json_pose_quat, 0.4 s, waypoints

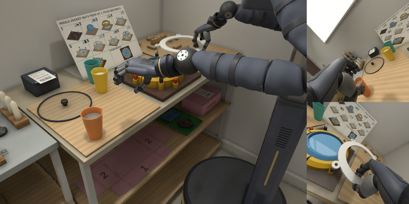R 328 -190 939, 2 -1 -100, 97 -25 2, 21, tips 14 28 123, 22 65 126, 6 64 126, -10 43 56, -22 42 51. L 374 354 999, 50 7 -87, -86 -11 -50, 44, tips 15 -18 124, 21 -76 125, 4 -77 125, -12 -77 121, -27 -78 109. Base. Camera -28 913 1396, 41 -72 -56, -87 -49 -1
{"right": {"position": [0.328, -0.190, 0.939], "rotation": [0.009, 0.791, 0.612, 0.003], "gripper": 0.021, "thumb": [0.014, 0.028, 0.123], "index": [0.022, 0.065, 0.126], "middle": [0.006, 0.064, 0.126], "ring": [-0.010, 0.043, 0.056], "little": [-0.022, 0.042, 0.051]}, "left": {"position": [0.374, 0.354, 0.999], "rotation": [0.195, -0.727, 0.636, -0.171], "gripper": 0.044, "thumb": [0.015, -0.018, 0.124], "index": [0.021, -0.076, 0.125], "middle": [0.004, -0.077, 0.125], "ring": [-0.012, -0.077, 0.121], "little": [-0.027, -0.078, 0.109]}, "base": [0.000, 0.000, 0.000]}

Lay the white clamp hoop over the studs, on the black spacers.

{"right": {"position": [0.366, -0.045, 0.938], "rotation": [0.010, 0.795, 0.607, 0.011], "gripper": 0.007, "thumb": [0.023, 0.080, 0.091], "index": [0.019, 0.033, 0.110], "middle": [0.005, 0.035, 0.108], "little": [-0.021, 0.041, 0.051]}, "left": {"position": [0.374, 0.354, 1.000], "little": [-0.027, -0.079, 0.109]}}
